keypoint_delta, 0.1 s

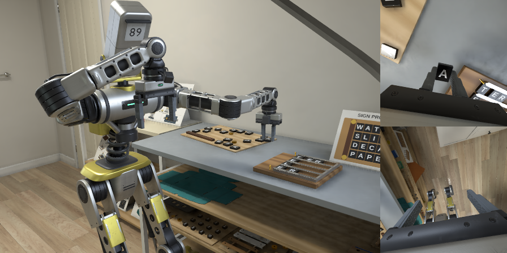R -105 212 944, 0 100 0, -70 0 -71, 110. L 351 435 1472, -1 100 0, 85 1 -53, 33. Base. Camera 519, -1 24 97, 100 4 0

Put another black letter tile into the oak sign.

R500500500 L536501448492500500511501500 B500500500
